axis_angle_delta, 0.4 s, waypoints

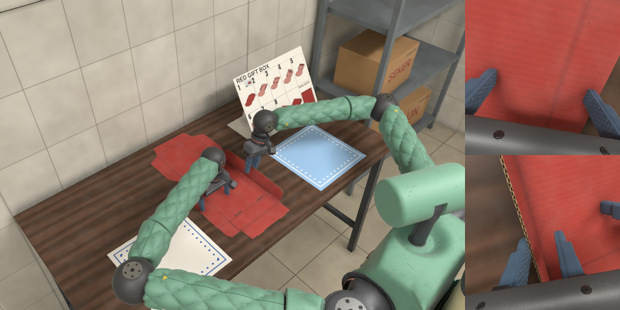R 725 -97 55, 1 31 -95, 3 95 31, 31. L 730 90 15, 0 0 -100, 4 100 0, 110. Base. Camera -81 777 1214, 53 -51 -68, -70 -72 0

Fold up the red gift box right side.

right position: 0.0 2.3 0.1; rotation: 0.99 -0.15 0.00 1.8; gripper: 3.1
left position: -0.1 -0.2 -0.7; rotation: -0.96 0.26 0.03 0.7
